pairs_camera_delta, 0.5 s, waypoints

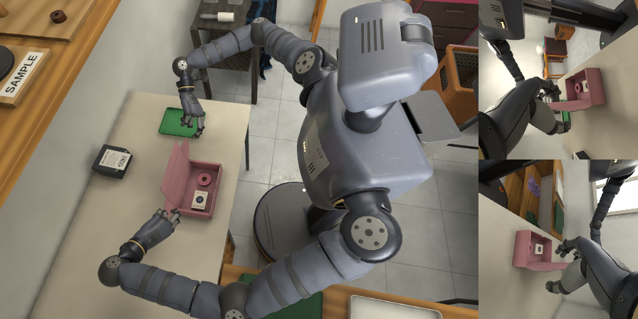R -189 -116 974, -36 79 50, 70 58 -41, 64, tips 14 7 124, 24 86 126, 6 86 126, -10 40 66, -22 39 60. L -248 194 827, -22 -25 94, -90 41 -10, 63, tips 15 -8 124, 24 -86 126, 6 -86 125, -10 -40 66, -22 -39 60. Base. Camera 1031, -4 -43 -90

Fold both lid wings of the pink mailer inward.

R: position x=-3 y=-2 z=+5 rotation rx=+0.2 ry=-9.6 rz=-5.0 grip=+1 thumb thumb_x=+0 thumb_y=-1 thumb_z=+0 index index_x=+0 index_y=+0 index_z=+0 middle middle_x=+0 middle_y=+0 middle_z=+0 ring ring_x=+0 ring_y=+0 ring_z=+0 little little_x=+0 little_y=+0 little_z=+0 | L: position x=-5 y=+5 z=+6 rotation rx=-0.8 ry=+1.0 rz=+9.1 grip=+1 thumb thumb_x=+0 thumb_y=+0 thumb_z=+0 index index_x=+0 index_y=+0 index_z=+0 middle middle_x=+0 middle_y=+0 middle_z=+0 ring ring_x=+0 ring_y=+0 ring_z=+0 little little_x=+1 little_y=+1 little_z=+0
